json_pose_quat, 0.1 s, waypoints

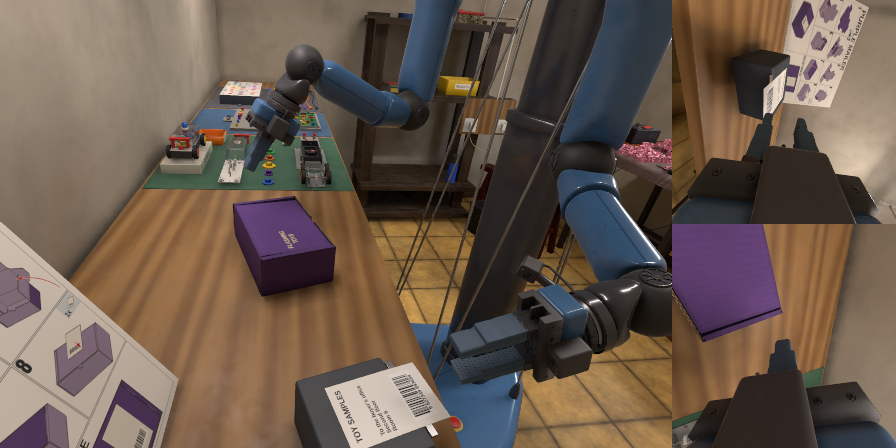R 525 -211 150, 50 -6 -86, 86 -10 50, 0. L 479 354 119, 91 -32 -26, 24 -9 97, 33. Base. Camera 772 532 441, -47 -74 -48, -86 50 7
{"right": {"position": [0.525, -0.211, 0.150], "rotation": [0.193, 0.721, 0.642, 0.174], "gripper": 0.000}, "left": {"position": [0.479, 0.354, 0.119], "rotation": [0.496, 0.647, 0.459, 0.353], "gripper": 0.033}, "base": [0.000, 0.000, 0.000]}

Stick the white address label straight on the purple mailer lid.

{"right": {"rotation": [0.196, 0.719, 0.644, 0.174]}, "left": {"position": [0.486, 0.352, 0.090], "rotation": [0.557, 0.591, 0.425, 0.400]}}
